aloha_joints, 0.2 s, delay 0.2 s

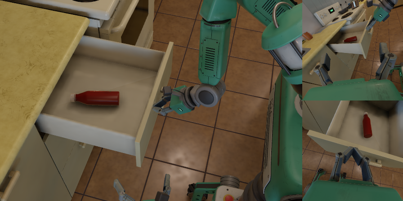R joints 137 -5 35 137 43 57 153, 439 -115 180, 74 -1 -67, 4 -100 6, 0. L joints 141 52 12 137 89 -30 -11, 414 177 271, 43 -88 -22, -90 -40 -16, 116. Torso joints 256. Camera 305 537 1162, 13 -56 -82, -97 -24 0
[2.462, 0.913, 0.202, 2.386, 1.551, -0.529, -0.188, 1.00, 2.386, -0.085, 0.605, 2.388, 0.757, 0.996, 2.669, 0.00, 0.256]

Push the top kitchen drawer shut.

[2.462, 0.913, 0.203, 2.388, 1.556, -0.528, -0.193, 1.00, 2.034, -0.059, 0.666, 2.298, 0.656, 1.343, 2.705, 0.00, 0.256]
